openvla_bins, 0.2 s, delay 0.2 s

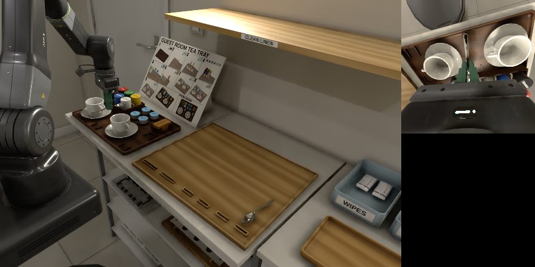R -355 -107 1124, -5 87 48, -59 -42 69, 5. Base. Camera 1459, 4 -85 -52

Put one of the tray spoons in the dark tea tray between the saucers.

126 142 138 128 125 127 0 128 128 128
